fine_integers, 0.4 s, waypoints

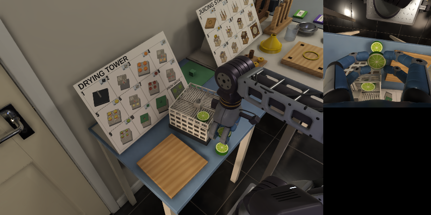R 517 -36 901, 1 0 -100, -15 99 0, 28, tips 18 -24 130, 18 21 130, -18 22 130, -18 -23 131. Camera 301 393 1538, 52 -44 -73, -71 -70 -9
51675,-3604,90111,-2422,31220,11,2842,1826,-2377,13020,1842,2065,13045,-1842,2177,13034,-1842,-2281,13078

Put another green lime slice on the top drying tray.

58640,-3647,95105,-3214,31158,1225,1340,1826,-2177,12920,1842,1662,12845,-1842,1780,12835,-1842,-1681,12878
